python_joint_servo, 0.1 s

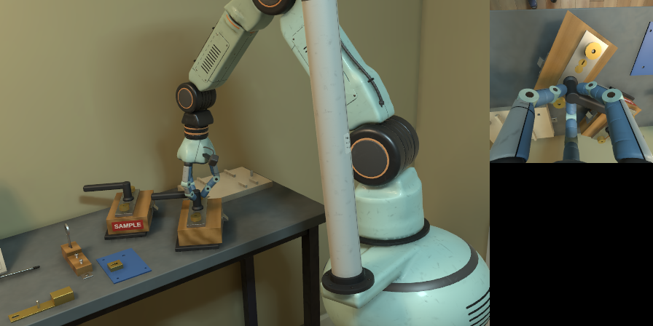R joints -10 23 111 4 36 -40, 453 93 109, 5 7 -100, 69 72 8, 20, tips 0 -17 145, 16 8 147, -16 9 146. Torso joints 294. Base. Camera -555 888 654, 68 -65 -35, -71 -70 -6
arm.servo_j([-0.166, 0.394, 1.939, 0.068, 0.635, -0.695])
arm.gripper.move(0.020)
arm.move_thumb(0.000, -0.017, 0.145)
arm.move_index(0.016, 0.008, 0.147)
arm.move_middle(-0.016, 0.009, 0.146)
torso.move(0.294)
base.move(0.000, 0.000, 0.000)

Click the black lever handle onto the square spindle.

arm.servo_j([-0.166, 0.393, 1.939, 0.069, 0.635, -0.697])
arm.gripper.move(0.036)
arm.move_thumb(0.000, -0.028, 0.146)
arm.move_index(0.026, 0.014, 0.146)
arm.move_middle(-0.026, 0.015, 0.146)
